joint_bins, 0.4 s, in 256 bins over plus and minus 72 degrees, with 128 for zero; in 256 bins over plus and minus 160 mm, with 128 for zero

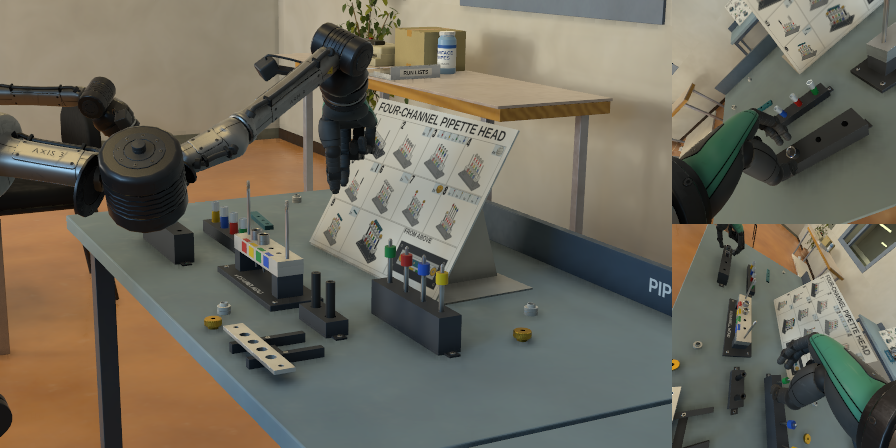R joints 83 41 -49 72 90 -85 -35, 612 -210 220, 1 1 -100, 49 87 1, 33, tips 15 23 124, 24 71 125, 6 71 125, -10 40 66, -22 39 60. L joints 52 79 -49 118 58 -60 42, 507 323 87, 0 -1 -100, -100 -1 0, 32, tips 15 -24 124, 24 -70 125, 6 -70 125, -10 -40 66, -21 -39 60. Torso joints 230. Base. Camera -50 -1624 548, 41 88 -24, 91 -42 0

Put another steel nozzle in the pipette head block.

128 128 128 128 128 128 128 88 128 128 128 128 128 128 128 128 128 128 128 128 128 128 128 126 127 127 127 126 130 129 84 128 128 128 128 128 128 128 128 128 128 128 128 128 128 128 128 128 128 128
